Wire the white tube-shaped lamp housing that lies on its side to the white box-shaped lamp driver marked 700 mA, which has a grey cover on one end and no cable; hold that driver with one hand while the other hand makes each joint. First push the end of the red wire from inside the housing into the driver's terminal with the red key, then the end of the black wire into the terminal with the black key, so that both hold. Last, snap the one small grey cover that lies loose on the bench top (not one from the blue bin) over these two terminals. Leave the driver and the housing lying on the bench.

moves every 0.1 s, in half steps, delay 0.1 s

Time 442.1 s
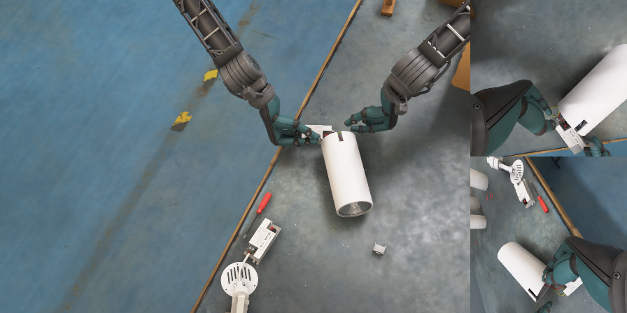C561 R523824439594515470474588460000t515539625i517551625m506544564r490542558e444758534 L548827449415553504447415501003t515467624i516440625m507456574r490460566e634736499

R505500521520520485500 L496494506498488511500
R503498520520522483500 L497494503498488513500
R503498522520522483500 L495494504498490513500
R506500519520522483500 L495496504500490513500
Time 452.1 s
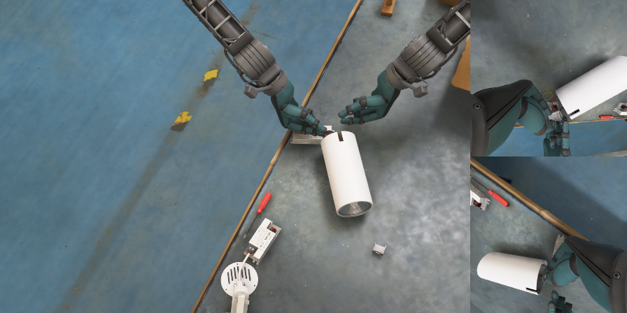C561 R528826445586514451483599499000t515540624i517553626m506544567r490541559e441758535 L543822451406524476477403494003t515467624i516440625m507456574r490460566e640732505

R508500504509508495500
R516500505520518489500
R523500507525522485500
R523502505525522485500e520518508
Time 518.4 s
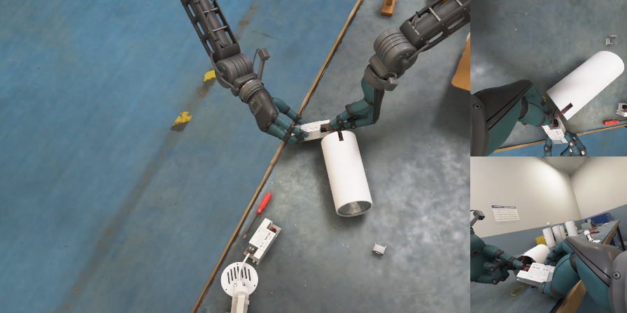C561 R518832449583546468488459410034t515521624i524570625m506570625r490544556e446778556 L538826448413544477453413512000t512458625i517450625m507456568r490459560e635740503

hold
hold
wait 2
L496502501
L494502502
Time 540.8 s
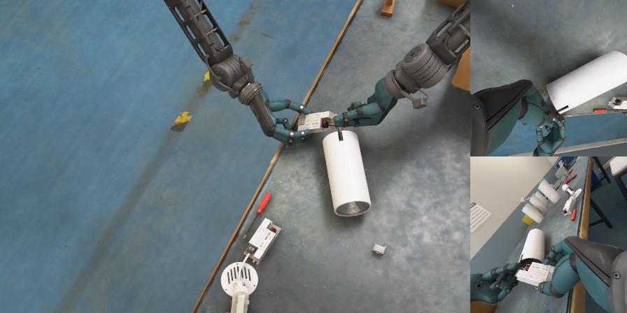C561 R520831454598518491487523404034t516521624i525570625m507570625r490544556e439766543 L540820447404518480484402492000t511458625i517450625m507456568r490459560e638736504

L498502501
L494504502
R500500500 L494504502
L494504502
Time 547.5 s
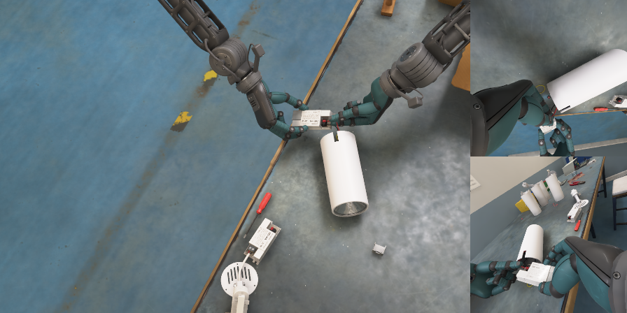C561 R518826453587549500486524404034t515521624i525570625m507570625r490544556e429749534 L538820447404518480484402492000t511459625i517451625m507456568r490459560e637737504

hold
L496502499
hold
L498502501
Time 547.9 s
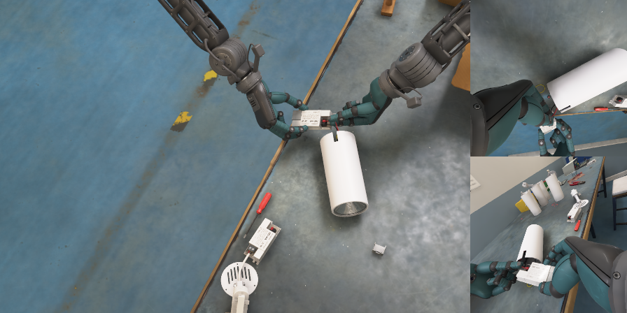C561 R518826453587549500486524404034t515521624i525570625m507570625r490544556e429749534 L537820447404518480484402492000t511459625i517451625m507456568r490459560e637737503

hold
hold
L498500501
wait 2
Rt505538486 L506498500
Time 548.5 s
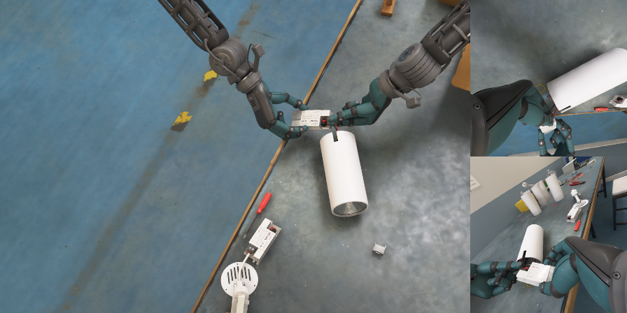C561 R518826453587549500486524404034t515521624i525570625m507570625r490544556e429749534 L537821447404518480484402492000t511459625i517451625m507456568r490459560e637737504

L513496500
L516496499
L518494496
L518494496
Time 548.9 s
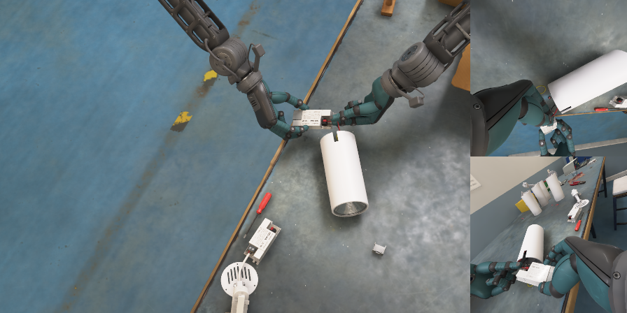C561 R518825453587549500487524404034t516521624i525570625m507570625r490544556e429749534 L539820447404518480484402492000t511459625i517451625m507456568r490459560e638736504

L518494496
L518494496
L518494496
L512494498500500500500
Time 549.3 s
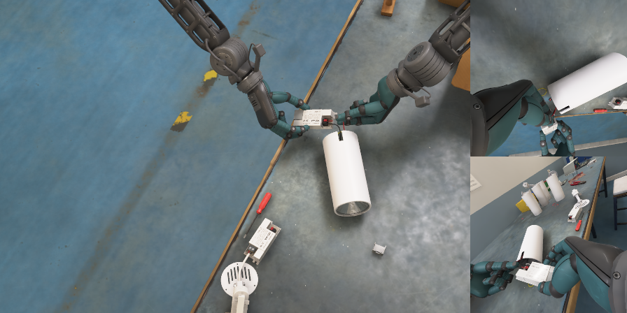C561 R518825453587549500487524404034t517521624i525570625m507570625r490544556e429749534 L542819447404518480484402491000t511459625i517451625m507456568r490459560e639734505

hold
hold
hold
hold
L496502499
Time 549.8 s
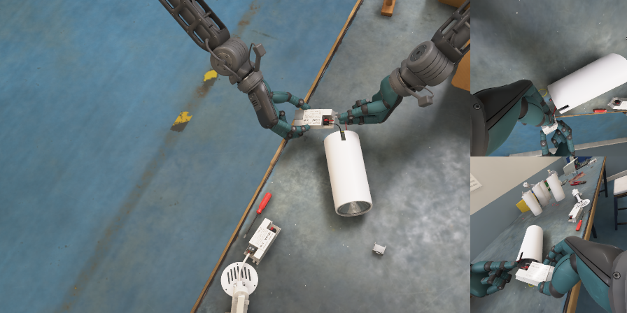C561 R519825453587549500487524404034t517521624i525570625m507570625r490544556e429749534 L543818447404517480484402491000t510459625i517451625m507456568r490459560e639733505

L487506500
L481508500
L481508500
L487504500
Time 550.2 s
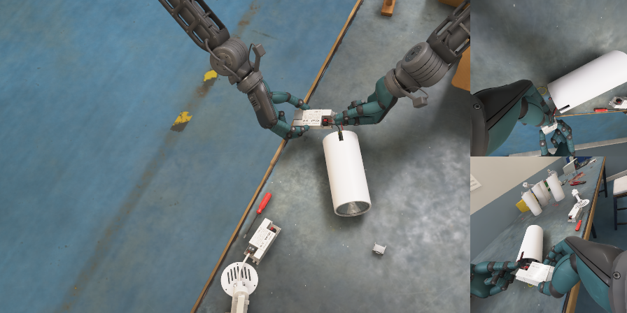C561 R518825453587549500487524404034t517521624i525570625m507570625r490544556e429749534 L539820447404517480484402491000t510459625i517451625m507456568r490459560e638736504

hold
hold
hold
L502500499t505491498i501505498m500500501
L504498499t505498499i500499500m500501503r500500503
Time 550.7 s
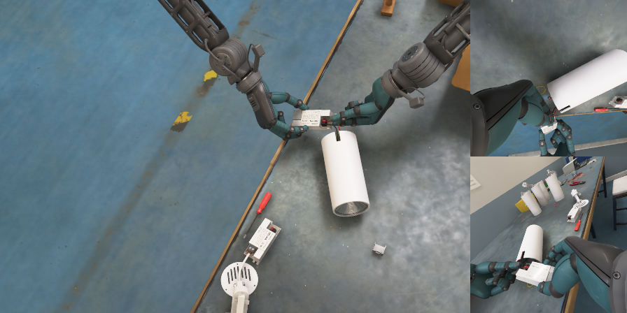C561 R518826453587549500486524404034t517521624i525570625m507570625r490544556e429749534 L539820447404518480484402491000t510459625i517451625m507456568r490459560e637737504

L504496501t505505500i499491501m500500505r500501505
L504494501t504508499i497486502m500500506r500501505
L504496501t504508499i497485501
L504498501t501505499i498488498
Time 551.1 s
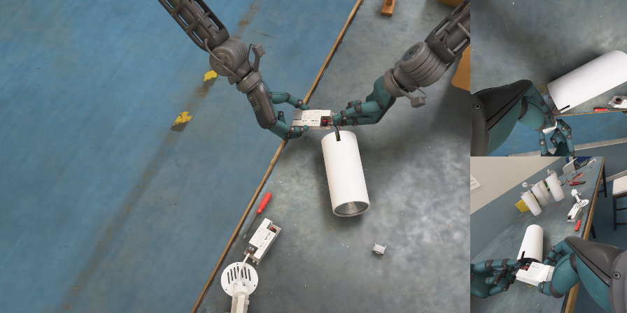C561 R518826453587549500486524404034t516521624i525570625m507570625r490544556e429749534 L539819447404518480484402491001t515465625i516442627m507456574r490460566e638736504

L509498503i499491496
L514496504i499492497
L521494506i500498500
L523494505i500504502
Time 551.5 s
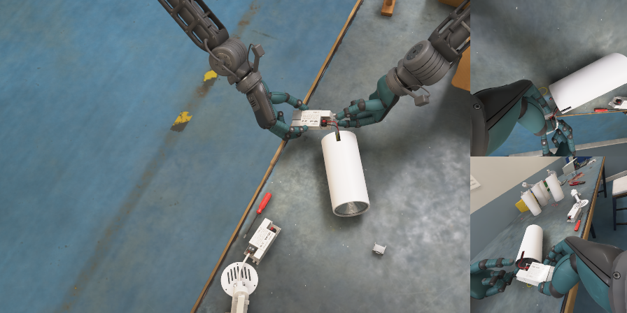C561 R518826453587549500486524404034t516521624i525570625m507570625r490544556e429749534 L542819448404518480484402491007t515467624i515433623m507456575r490460566e639733505

L516496503i501506502
Lt500499500
Li500503500
hold
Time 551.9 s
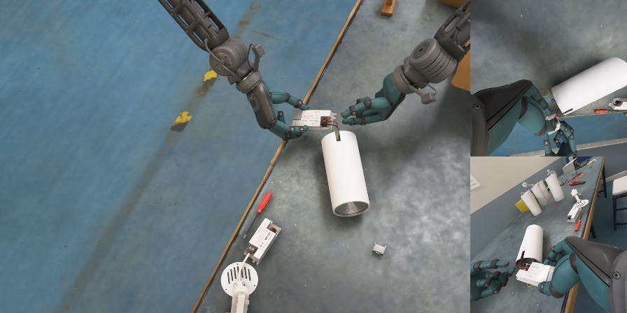C561 R518826453587549500486524404034t516521624i525570625m507570625r490544556e429749534 L544818448404518480484402491004t515467624i516439625m507456575r490460566e640732505

hold
hold
R504502505499506504500 L503494501
R506506511499514511500 L505486503
R510508518499522515500 L509476503
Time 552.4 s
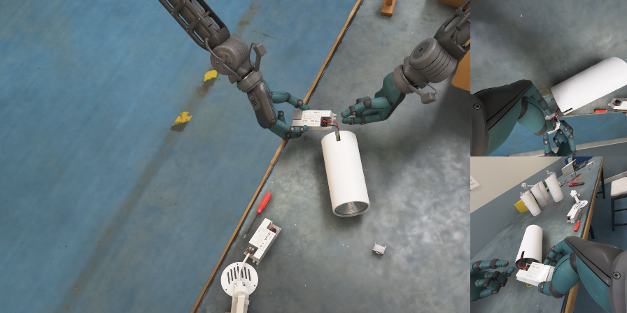C561 R518826453586551498483523404034t516521624i525570625m507570625r490544556e429750535 L544817448404517480484402491003t515466624i515439625m507456575r490460566e640731506

R511508520498526518500e508576561 L511470502
R513510519498528520500e521570556 L511464502
R512510517499530522500e533562548 L511462502
R517512520499532522500e543556540 L511464502
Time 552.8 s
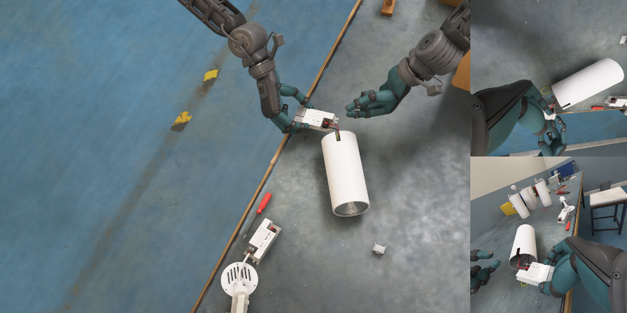C561 R520829457575564481461518410034t516521624i525570625m507570625r490544556e431768548 L547810449404518479484402491003t515466624i515439625m507456575r490460566e643724506

R520512521497534522500e550544530 L511466502
R522512520497532522500 L509472503
R521512518497530522500 L507476502
R522512516498528520500t503538486i496480494 L504486501
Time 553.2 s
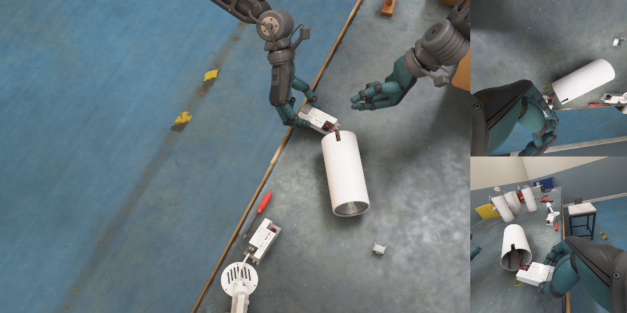C561 R523831460558574465440509420034t516521624i525570625m507570625r490544556e441775553 L549804449404518479484402491003t515466624i515439625m507456575r490460566e644717507

R522512514498526518500 L502494499
R516512509498516513500
R509512508500508506500
R503508503t503539485i498479493
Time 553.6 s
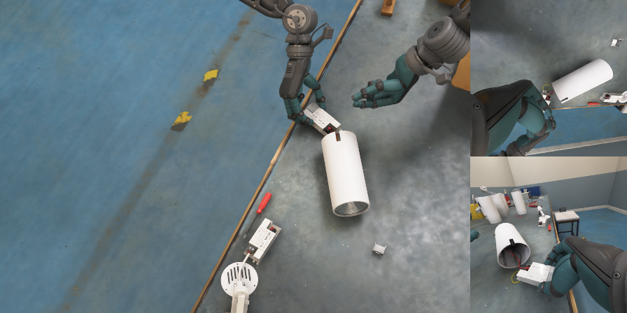C561 R526834462546578458430503429034t516521624i523570625m506570625r490544556e450777554 L549803449404518480484402491003t515466624i515439625m507456575r490460566e644717507

hold
hold
R500500500
hold
hold
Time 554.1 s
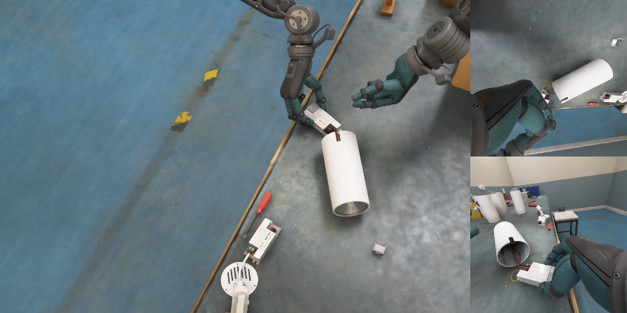C561 R526835462546578458430503429034t515521624i523570625m506570625r490544556e451778554 L549804449404518480484402491003t515466624i515439625m507456575r490460566e644717507

R500502500
R498504501
R497506503
R499506503
R498506501
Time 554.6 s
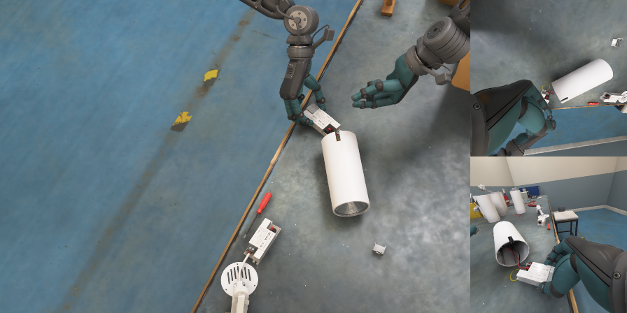C561 R526835462546578458430503429034t515521624i523570625m506570625r490544556e451778554 L549804449404518480484402491003t515466624i515439625m507456575r490460566e644717507

R500500500
hold
hold
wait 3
L501500491496508495500t499498500i500502500
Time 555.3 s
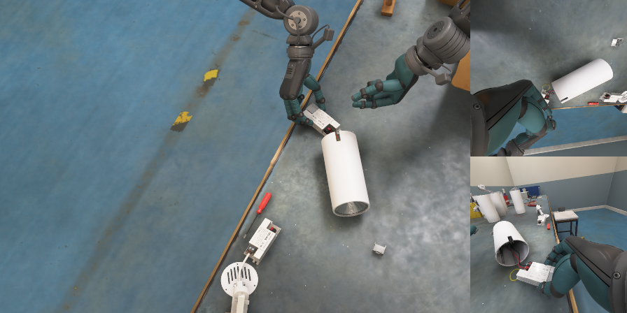C561 R526835462546578458430503429034t515521624i523570625m506570625r490544556e451778555 L549804449404518480484402491003t515466624i515439625m507456575r490460566e644717507

L504500482490516491500t500497499i501504499m500500499
L504500469487522485500t500499500i500502500
L506500466485526482500t501497499i501504499r500500499
L504500463485530480500t500502501i500498501r500499500
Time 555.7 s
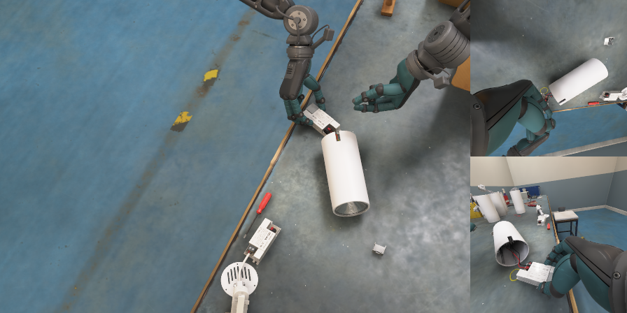C561 R526835462546578458430503429034t515521624i523570625m506570625r490544556e451778555 L550804446403523489476403500000t515464624i516442625m507456574r490460566e643720506

L504500461482530479500t500498499i500503499m500500499r500499499
L504500461482530479500t500502501i500498501m500500501r500500501
L502500463482530479500t500500501i500499500
L502498463485530480500t500501501
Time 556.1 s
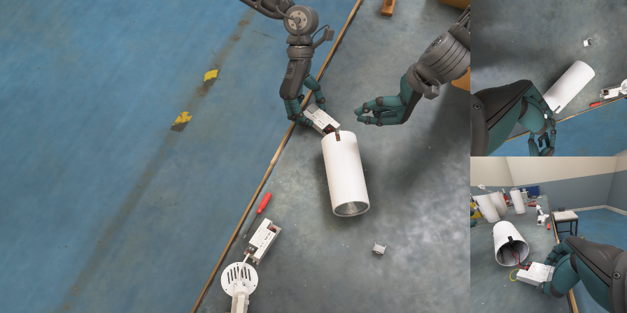C561 R526835462546578458430503429034t515521624i523570625m506570625r490544556e451778555 L550804439407537507465408518000t515464624i516443625m507456574r490460566e640727503

L502500463485530480500
L502500463482530479500
L502500463482530479500
L502500463483530480500
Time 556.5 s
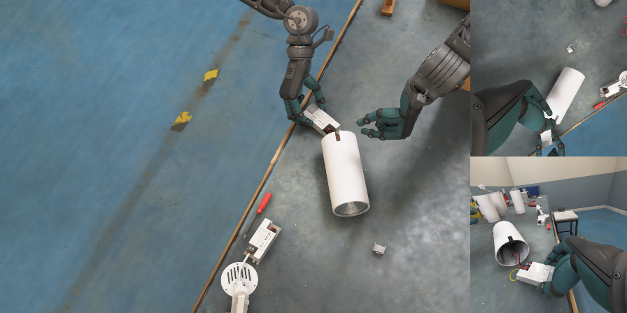C561 R526835462546578458430503429034t515521624i523570625m506570625r490544556e451778555 L551805432417551521458417536001t515465625i516441625m507456575r490460566e635733498

L501500464485530480500
L501500466484530478500
L501500464482528479500
L501500464483528480500
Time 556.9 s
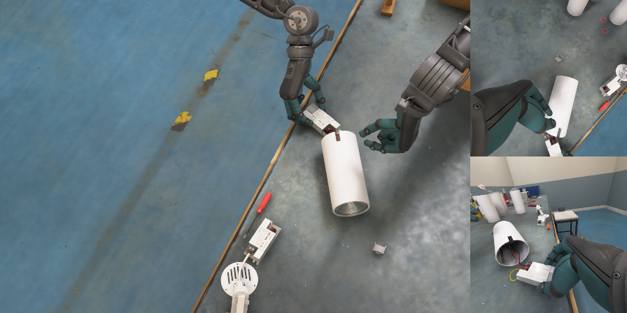C561 R526835462546578458430503429034t515521624i523570625m506570625r490544556e451778555 L552805425431565531456428554001t515465625i516441625m507456575r490460566e629737494

L499500466483530480500
L499500466485530480500
L499502466484530478500
L499502466482530479500
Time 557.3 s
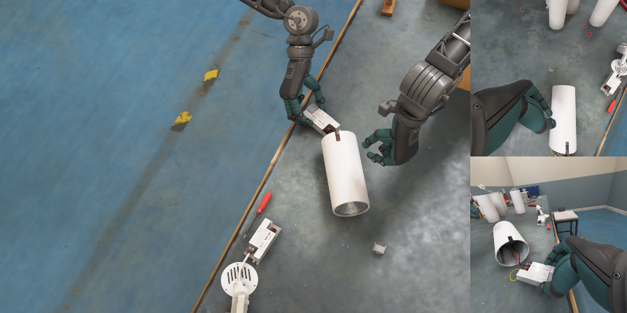C561 R526835462546578458430503429034t515521624i523570625m506570625r490544556e451778555 L553806419445576535460439569001t515465625i516441625m507456575r490460566e625739490

L499500466482530479500
L501500466483530480500
L501502466485530480500
L500502468483530480500
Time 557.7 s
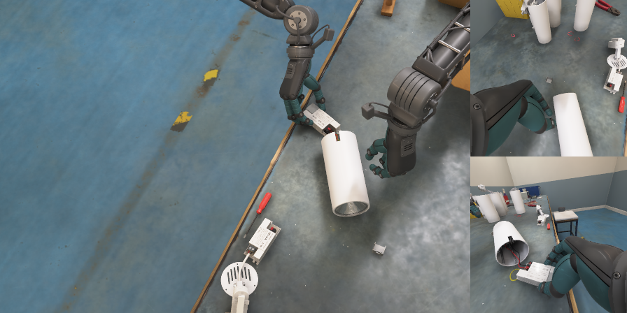C561 R526835462546578458430503429034t515521624i523570625m506570625r490544556e451778555 L553807412465587535469454583001t515465625i516441625m507456575r490460566e619740486

L498502469482530479500
L500502468482530479500
L500502468485530480500
Rt502540485 L500506468485530480500
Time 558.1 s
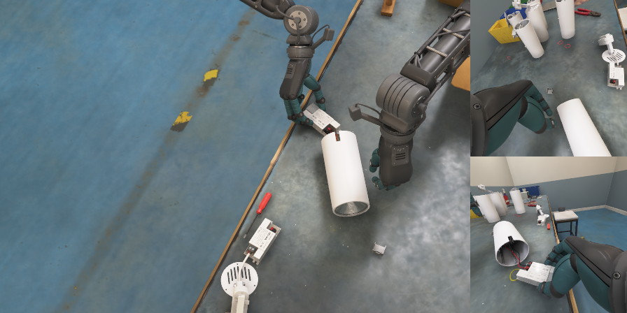C561 R526835462546578458430503429034t515521624i523570625m506570625r490544556e451778555 L554807404487595529484469594001t515465625i516441625m507456575r490460566e614740483

L500510468483530480500
L499516471482530479500
L499524471482530479500
R498500501 L497528472483530480500
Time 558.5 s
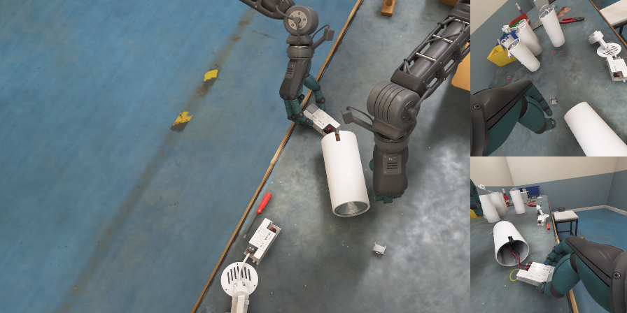C561 R526835462546578458430503429034t515521624i523570625m506570625r490544556e451778554 L555810398507598519501481598001t515465625i516441625m507456575r490460566e610742481

L499530471483530480500
L497530472483530480500
L497532472482530479500e480504492
L497532472483530480500
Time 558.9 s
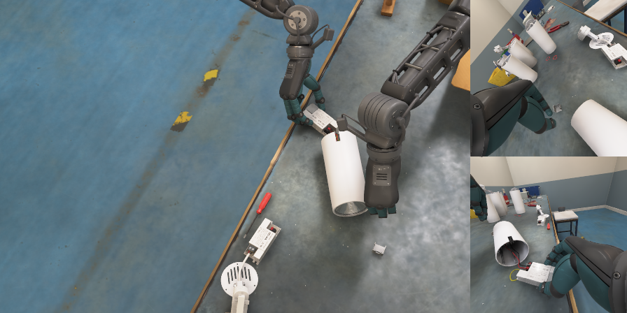C561 R526835462546578458430503429034t514521624i523570625m506570625r490544556e451778555 L555815392521598506518490598001t515465625i516441625m507456575r490460566e607743480

Rt503539486i499480494 L501532470483530480500
L499534473483530480500
L500532475485528480500
L499526479486524484500
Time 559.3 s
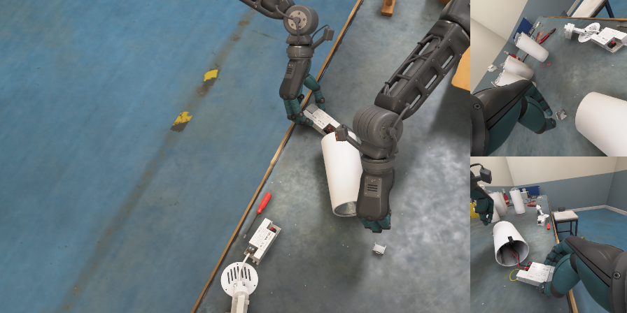C561 R525835462546578458430503429034t514521624i524570625m506570625r490544556e451778555 L555822385535593487540498592001t515465625i516441625m507456575r490460566e602745479

Rt503538486 L499516484490518489500
L501510491
hold
L500500500
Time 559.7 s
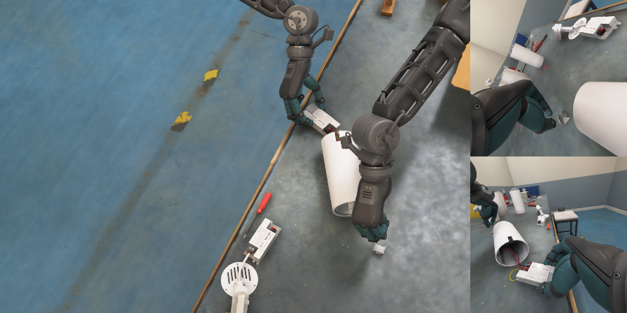C561 R525835462546578458430503429034t514521624i524570625m507570625r490544556e451778555 L555825381540589478549500587001t515465625i516441625m507456575r490460566e600746479

Rt504537486i497481494 L499500503500500500500
hold
L500500500
hold
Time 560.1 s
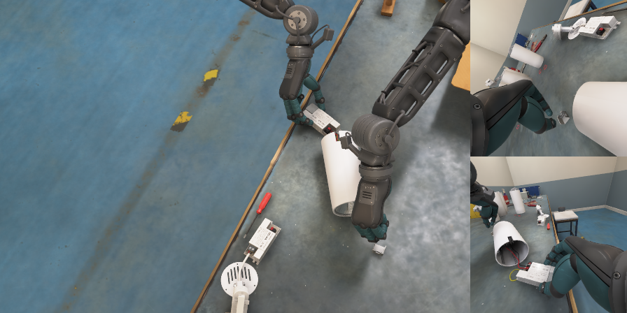C561 R525835462546578458430503429034t515521624i524570625m506570625r490544556e451778555 L555825382540589478549500587001t515465625i516441625m507456575r490460566e600746479

Rt502520495i499490498m500491497 L502500499499496503500
Rt500499500i500499500m500499500 L502500499496490508500
Rt500498500i500502500m500502500 L504500499494482515500
Rt500496500i500504500m500504500 L508500497494476521500
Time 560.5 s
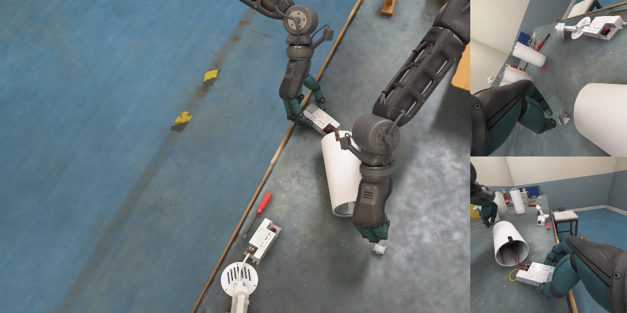C561 R525835462546578458430503429037t515519624i524571625m507571625r490544556e450778555 L556825381536591479543504590001t515465625i516441625m507456575r490460566e600747479

Rt500491500i500511500m500510500r500499502 L509500497493472523500
Rt500488500i500514500m500513500r500499505 L509500497491470524500
Rt500493500i500509500m500509500r500499505 L508500497491470524500
Ri500503500r500499505 L508500497491470524500
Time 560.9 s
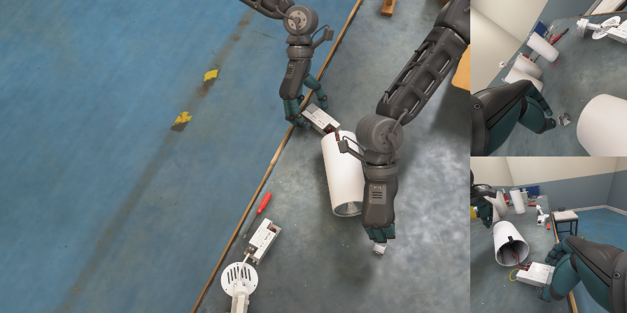C561 R525835462546578458430503429058t515510625i524583625m507582625r490542559e451778555 L557825381526594480526513596001t515465625i516441625m507456575r490460566e602749481

R499490503t500501500r500499505 L508500499491470524500
R494470506t500501500r500499504 L508500499492470526500
R483454512499496503500r500499503 L508500497492470526500
R470444518500492506500r500499502 L508500497491470524500
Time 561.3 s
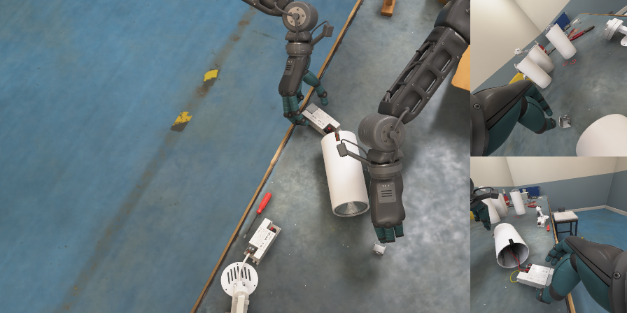C561 R524830464546578458431502428059t515510624i524583625m507584625r490541565e447778555 L558825380512597479499521598001t515465625i516441625m507456575r490460566e603752484

R459448522500484513500e433484501 L506500498491470524500
R451456523500478519500e425476498 L506502500491470524500
R446464522499474523500e421470497 L508502497491470524500e500510506
R444468523499472523500e422466501 L508502497491470524500e498510507
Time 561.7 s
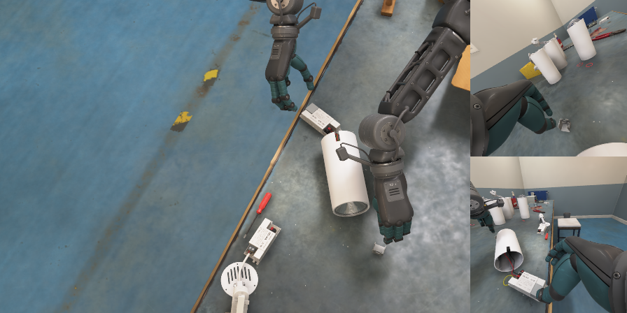C561 R515821469542583464441495419059t515510624i524583625m507584625r490540566e433774556 L559826380500597474475525594001t515465625i516441625m507456575r490460566e603755486

R443470524501470523500 L508502499491470524500e496510508
R443470524501470523500 L508502499491470524500
R443470525499470523500 L506502500491470524500
R445470525499470523500 L508502499491470524500
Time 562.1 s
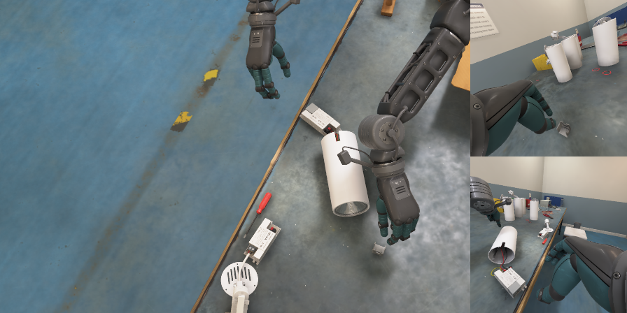C561 R503815474534589472460486409059t515510624i524583625m507584625r490540566e418766557 L560826379490594468452524584001t515465625i516441625m507456575r490460566e602758487

R445470525501472523500 L506502500491470524500
R444470523501472523500e436446509 L508502499491470524500
R445470525499472523500e438442510 L504504501491470524500
R443470524499470523500 L506508500491470524500
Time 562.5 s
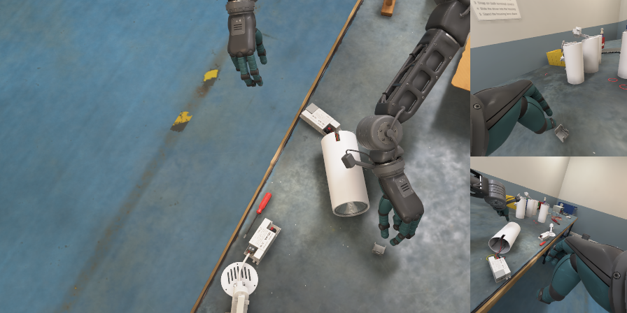C561 R491809479525594478482482403059t515510624i524583625m507584625r490540566e405755559 L561826379482589459432518571001t515465625i516441625m507456575r490460566e600761489

R443470525501470523500 L503512501491470524500
R443472525501472523500 L503514501491470524500
R445472525499472523500 L501518504491470524500
R445472525499470523500e455436524 L501518504491470524500
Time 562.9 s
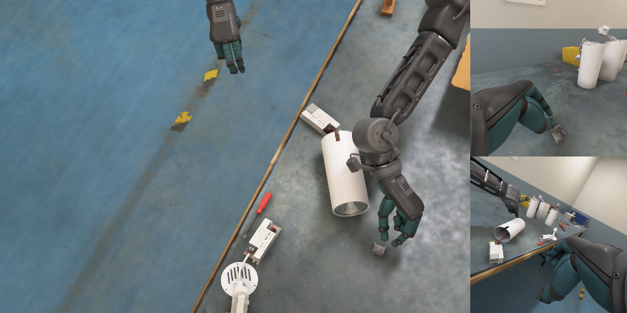C561 R481804484515597481502481402059t515510624i524583625m507584625r490540566e397747563 L561828379477584451418510556001t515465625i516441625m507456575r490460566e597763490

R451474523501474521500 L501518502492474522500
R461480517501480516500 L500514500494480515500
R479488511501488510500 L502508499497488509500
R491494503
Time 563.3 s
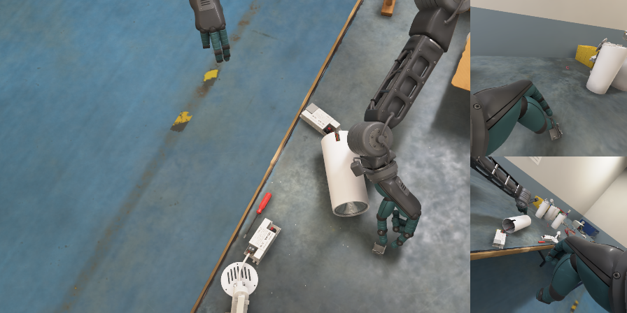C561 R471799488504598483522482404059t515510624i524583625m507584625r490540566e389735568 L561831379475578443409500541001t515465625i516441625m507456575r490460566e593767492

hold
L500500500
R500500500
L501500502500498500500
hold
